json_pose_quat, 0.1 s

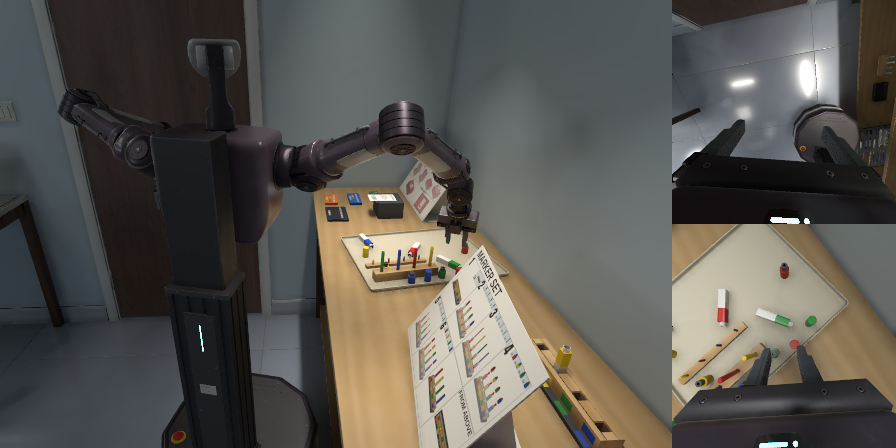R 250 -645 142, 39 -11 -91, -25 -97 1, 36. L 404 380 94, 0 0 -100, 0 -100 0, 110. Base. Camera -942 -462 706, 90 14 -41, 17 -99 2
{"right": {"position": [0.250, -0.645, 0.142], "rotation": [0.031, 0.970, -0.122, 0.206], "gripper": 0.036}, "left": {"position": [0.404, 0.380, 0.094], "rotation": [0.000, 1.000, 0.000, -0.001], "gripper": 0.110}, "base": [0.000, 0.000, 0.000]}

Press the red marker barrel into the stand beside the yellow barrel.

{"right": {"position": [0.291, -0.608, 0.136], "rotation": [0.034, 0.961, -0.135, 0.237]}, "left": {"position": [0.405, 0.380, 0.094]}}
